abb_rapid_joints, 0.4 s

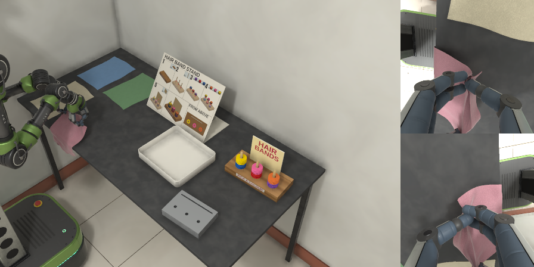R joints -22 -13 120 -18 -71 -153, 418 -119 867, -1 0 -100, -100 8 1, 0, tips 0 1 139, 12 1 143, -12 6 145. L joints -37 -6 114 -25 -77 -141, 417 20 868, -1 0 -100, 100 5 -1, 0, tips 0 5 140, 12 -8 144, -12 -8 144. Torso joints 658. Base. Camera -278 -1570 2214, 53 50 -69, 69 -73 0
T_ROB_R: MoveAbsJ [-22.0,-13.3,120.3,-17.7,-71.4,-152.9], vmax, fine, tool0;
T_ROB_R: g_MoveTo 0.0;
T_ROB_R: Set_thumb [0.0,0.9,138.5];
T_ROB_R: Set_index [11.5,1.2,142.8];
T_ROB_R: Set_middle [-11.5,6.3,144.6];
T_ROB_L: MoveAbsJ [-37.5,-5.9,113.6,-25.2,-77.0,-140.6], vmax, fine, tool0;
T_ROB_L: g_MoveTo 0.0;
T_ROB_L: Set_thumb [0.0,4.8,140.0];
T_ROB_L: Set_index [11.5,-8.1,143.6];
T_ROB_L: Set_middle [-11.5,-8.2,143.6];
Set_torso [658.2];
Set_base [0.0,0.0,0.0];

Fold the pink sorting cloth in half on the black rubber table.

T_ROB_R: MoveAbsJ [-18.1,-4.6,111.4,-15.6,-69.9,-156.6], vmax, fine, tool0;
T_ROB_R: Set_thumb [0.0,21.9,123.5];
T_ROB_R: Set_index [11.5,-17.5,131.6];
T_ROB_R: Set_middle [-11.5,-18.4,130.4];
T_ROB_L: MoveAbsJ [-31.8,1.5,104.9,-22.6,-73.3,-145.1], vmax, fine, tool0;
T_ROB_L: Set_thumb [0.0,-18.6,124.4];
T_ROB_L: Set_index [11.5,13.2,132.0];
T_ROB_L: Set_middle [-11.5,14.2,131.8];
Set_base [-0.1,0.1,0.0];
